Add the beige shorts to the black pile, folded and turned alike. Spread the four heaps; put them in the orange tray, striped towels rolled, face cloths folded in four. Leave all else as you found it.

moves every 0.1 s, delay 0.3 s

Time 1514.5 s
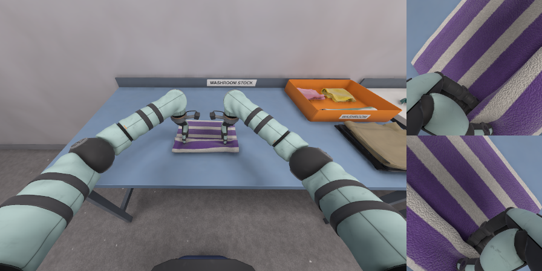C547 R523619352499585447501553585011t513527605i517551606m504549606e568578295 L478619352499585447498447415013t513474605i518450606m504448605e431572297 E500534

hold
hold
hold
R501498499502500500500t500501500i500501500m500502500
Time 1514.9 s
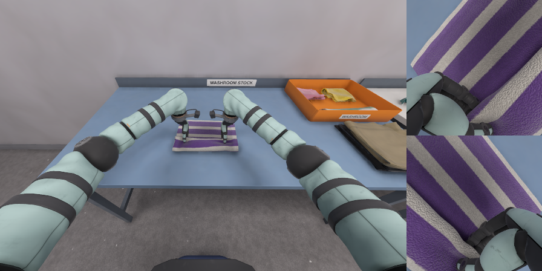C547 R523619353499584445501555584011t513527605i517551606m504549606e566577296 L478619354499584445498445416013t513474605i518450606m504448605e433571298 E500534

R501497499504500500500t500491501i500510501m500511501
R500497499506500500500t500481500i500520500m500521500
R500497499507500500500t500478499i500522499
R500496499508500500500t500483499m500516499
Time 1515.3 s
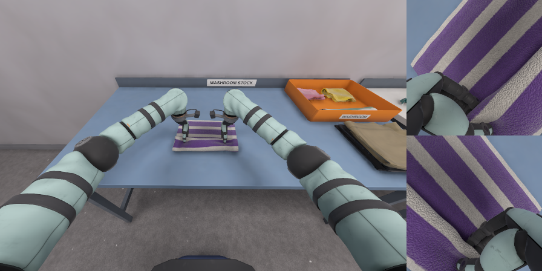C547 R524619353499585447501553585012t513526605i517551606m504550606e566577296 L478619354499584445498445416013t513474605i518450606m504448605e433571298 E500534

R500494499510500500500t500491499m500509499
R500493498512500500500
R500492498514501500500t500499500
R500492497514500499500
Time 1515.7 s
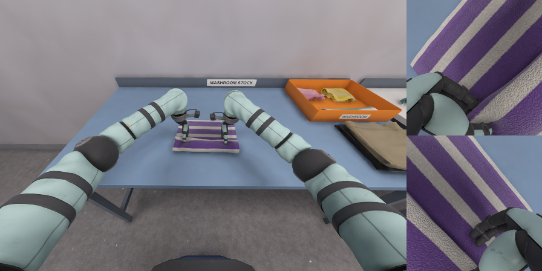C547 R523618354499591458501542591054t513506605i518573605m503571606e570579295 L478619354499584445498445416013t513474605i518450606m504448605e433571298 E500534

R500490496515500499500
R500488495513500500500
R500486494511500500500
R499486493510500500500
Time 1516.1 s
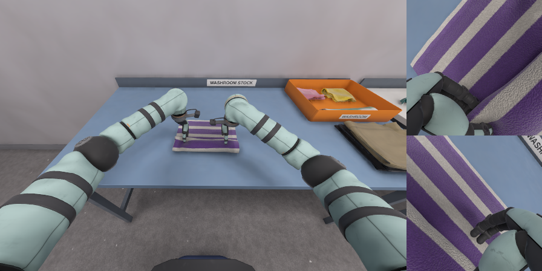C547 R523615354500598478502522597059t513504605i518575605m503575605e577582292 L478619354499584445498445416013t513474605i518450606m504448605e433571298 E500534

R500486493510500500500
R500490490511500500500
R500493486513500499500
R499494483514500499500
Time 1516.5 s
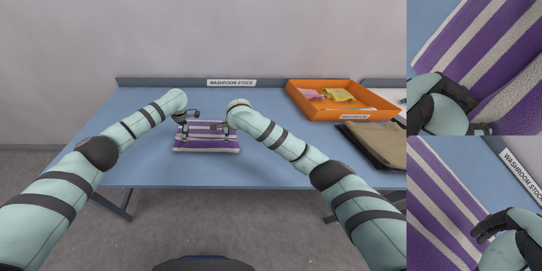C547 R523610352500600496502504600059t513504605i518575605m503575605e582584289 L478619354499584445498445416013t513474605i518450606m504448605e433571298 E500534

R499496483514500500500
R500499486514500500500
R499501489513500500500
R499502490513500499500
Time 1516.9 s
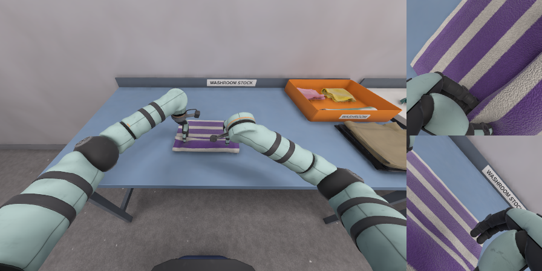C547 R523607347501599516502484599059t513504605i518575605m503575605e587587286 L478619354499584445498445416013t513474605i518450606m504448605e433571298 E500534

R500503490514500499500
R500508490515500500500
R499512491516500500500
R499508494510500500500
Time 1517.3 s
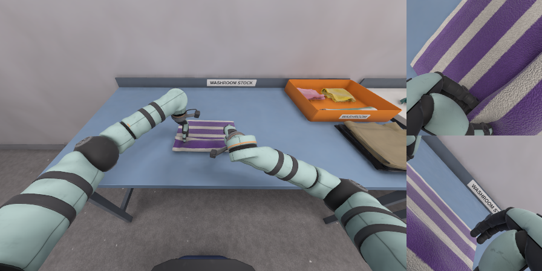C547 R523608343501593537502463593059t513504605i518575605m503575605e591592280 L478619354499584445498445416013t513474605i518450606m504448605e433571298 E500534

hold
R500500499501500500500
R500499499
hold
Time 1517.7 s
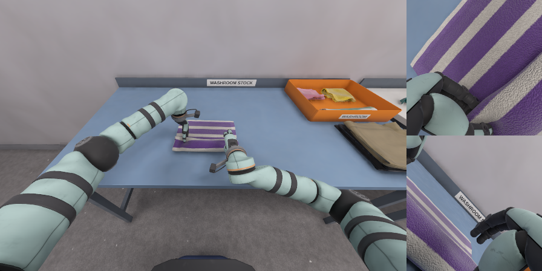C547 R523611341501585553502447585059t513504605i518575605m503575605e593597275 L478619354499584446498445416013t513474605i518450606m504448605e433571298 E500534

R500499499
R500503499
R499507500
R499509500
R500509499
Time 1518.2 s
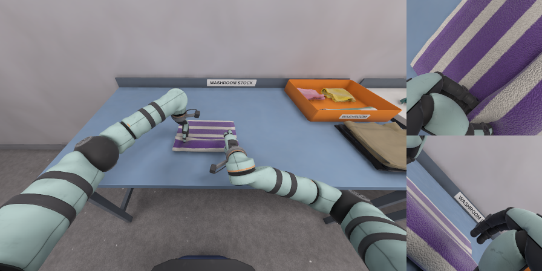C547 R523612341501585553502447585059t513504605i518575605m503575605e593598275 L478619354499584445498445416013t513474605i518450606m504448605e433571298 E500534

R500509499
R500509500e500498501
hold
R500501499
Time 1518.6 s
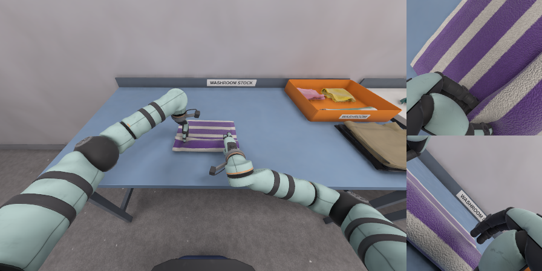C547 R523616341501585553502447585059t513504605i518575605m503575605e593599274 L478619354499584445498445416013t513474605i518450606m504448605e433571298 E500534

hold
hold
R500500501t500501500i500496500m500497500
R500501502t500507500i500490500m500492500
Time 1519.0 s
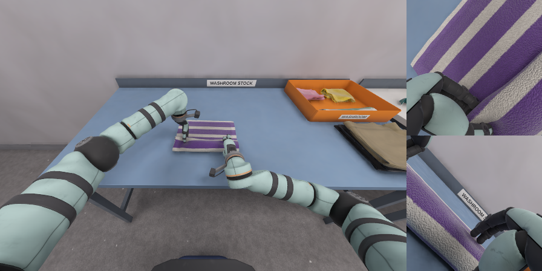C547 R523619342501585553502447585057t513506605i518575605m503575605e594599274 L478619354499584446498446416013t513474605i518450606m504448605e434571298 E500534

R500501503t500511500i500487500m500488500
R500500503t500511500i500488500m500488500
R500499502t500510500i500488500m500488500
R500499501t500509500i500495500m500495500
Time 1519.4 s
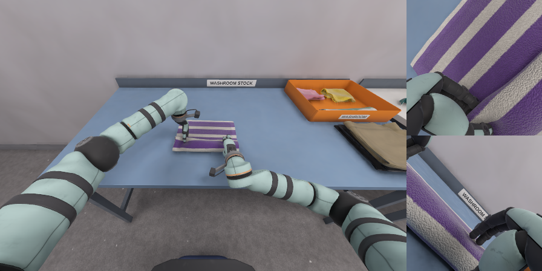C547 R523619342501585553502447585048t513509605i518569605m503570605e593598274 L478619354499584446498445416013t513474605i518450606m504448605e434571298 E500534

R500499501t500503500i500495500m500495500
R500499501t500504500m500496500
R500499502t501507498i500494499m500496499
R499499502t502521493i500485496m500492497
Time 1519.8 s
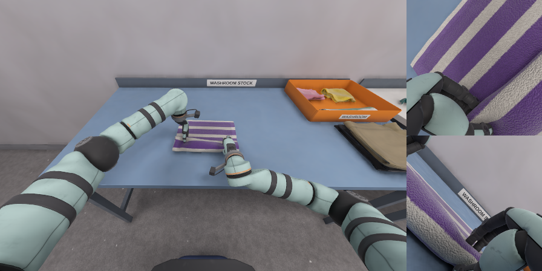C547 R523619343501585553502447585026t513520605i518558605m503559606e593598274 L478619354499584446498446416013t513474605i518450606m504448605e434571298 E500534

R499500502t503529488i499480493m500489496
R500500502t502521492i499485495m500492497
R500499501t502513495i499489496m500495498
R500499501t501509498i500492498m500496499
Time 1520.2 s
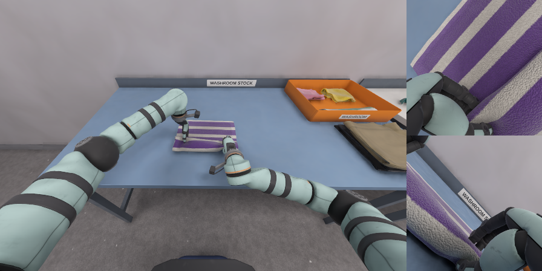C547 R523620344501585553502447585013t513528603i518553605m503554604e593598275 L478619354499584445498445416013t513474605i518450606m504448605e434571298 E500534

Rt501505499i501494499m500497500
Rt501503500i501495499m500498500
Rt500503500i500495499
Rt500502500i500496499
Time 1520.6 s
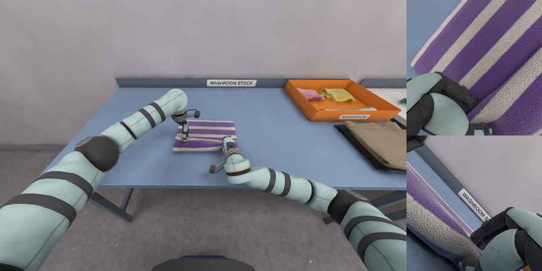C547 R523620345501585553502447585012t513528603i517553605m503553605e593598275 L478619354499584446498446416013t513474605i518450606m504448605e434571298 E500534

Rt500502500i500497500
Rt500501500
Rm500498500
Ri500498499
hold
L499498499502500500500t499503500i500496500m499496500
Rt500502500 L499497500504500500500t499513500i500485501m499486501
L499497500505500500500t499520500i500478500m500480500
L500497499507500500500t500519499i500480499m500483499
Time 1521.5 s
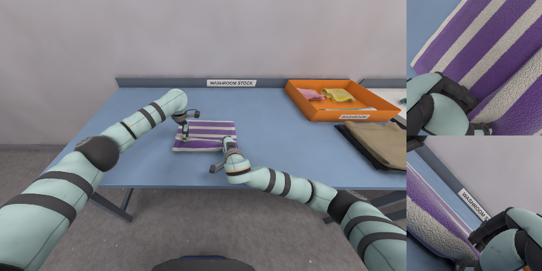C547 R523620345501585553502447585016t513525605i518553606m503553606e593598275 L478619354499584446498445416013t513474605i518450606m504448605e434571298 E500534

L500496499509500500500i500488499m500488499
L499494499510500499500t500506499
L500493499511500499500t500502500
L500493499513499499500
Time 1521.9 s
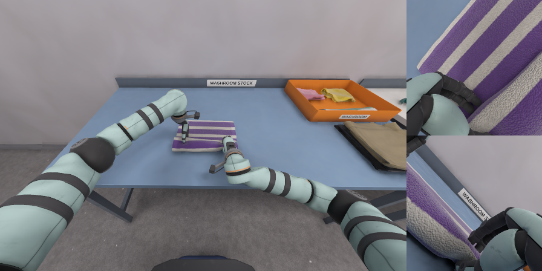C547 R523620345501585553502447585017t513524605i518553605m503553606e593598275 L478619355499588453498453412047t512490605i518431606m503431606e430572297 E500534

L499492497514500500500
L499491496515500500500
L500488495513500500500
L500487494511500499500
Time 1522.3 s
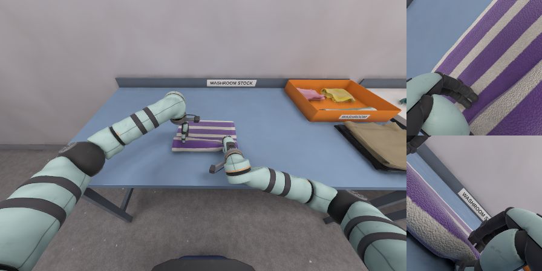C547 R523620345501585553502447585017t513524605i518553605m503553606e593598275 L478616356500595469498469405058t512496604i518426605m503425605e423574295 E500534

L500486494510500499500
L499486493510500500500
L499489490511500500500
L499493487513500500500
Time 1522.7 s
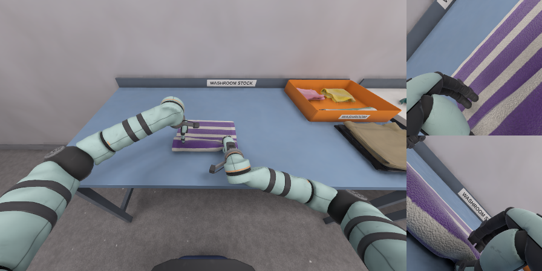C547 R523620345501585553502447585017t513524605i518553605m503553606e593598275 L478612355500599489498489401058t513496605i518426605m503425605e416575293 E500534

L500495485514500500500
L500496484514500500500
L500498486514500500500
L500501490514500500500
